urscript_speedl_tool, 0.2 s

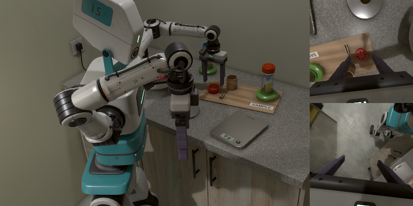R 17 692 867, 0 100 0, 9 0 100, 128. L 200 1006 1710, 0 100 0, -83 0 56, 82. Base. Camera 1076, -5 54 84, 100 10 0

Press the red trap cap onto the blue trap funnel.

speedl(in_tool([0.000, 0.000, 0.000, 0.00, 0.00, 0.00]), a=5) # right
rq_move(0) # right
speedl(in_tool([0.000, 0.000, 0.000, 0.00, 0.00, 0.00]), a=5) # left
rq_move(92) # left
set_base([0.000, 0.000, 0.00])
